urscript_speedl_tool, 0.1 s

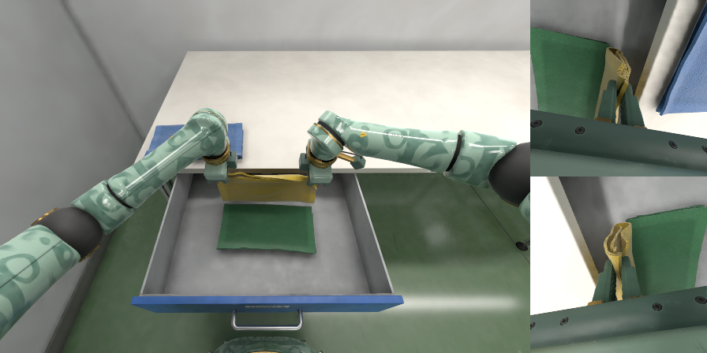R 129 501 381, -1 98 20, -1 20 -98, 9. L -114 499 390, 1 98 22, 1 -22 98, 8. Base. Head 0 52. Camera 1322, 0 79 62, 100 0 0

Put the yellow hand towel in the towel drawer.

speedl(in_tool([-0.003, 0.029, 0.044, 0.00, 0.00, 0.00]), a=5) # right
rq_move(244) # right
speedl(in_tool([0.001, -0.029, 0.044, 0.02, -0.02, 0.00]), a=5) # left
rq_move(241) # left
set_base([0.000, 0.000, 0.00])
set_head([0.00, 0.00])
